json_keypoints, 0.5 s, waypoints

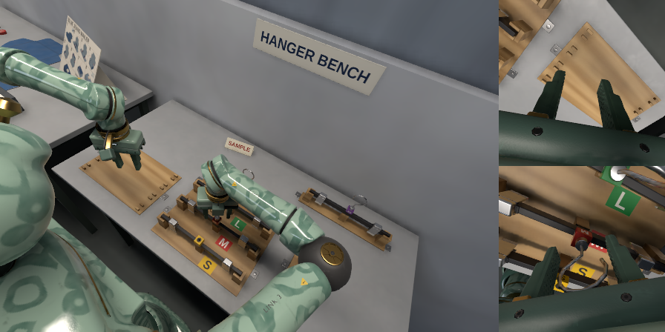R 440 -71 114, 1 0 -100, 60 -80 1, 56. L 373 201 210, 0 0 -100, -50 87 0, 40. Base. Camera 168 -259 751, 60 26 -76, 53 -83 14
{"right": {"points": [439.7, -70.7, 233.6, 417.5, -40.7, 113.4, 463.2, -101.2, 113.8]}, "left": {"points": [373.9, 201.3, 330.0, 358.4, 227.2, 210.1, 388.6, 175.1, 210.0]}, "base": [0.0, 0.0, 0.000]}

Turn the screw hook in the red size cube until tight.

{"right": {"points": [439.9, -70.8, 233.6, 422.6, -68.1, 113.6, 458.0, -73.9, 113.7]}, "left": {"points": [374.1, 201.1, 330.1, 358.7, 227.1, 210.1, 388.7, 174.9, 210.1]}, "base": [0.2, 0.0, 0.000]}
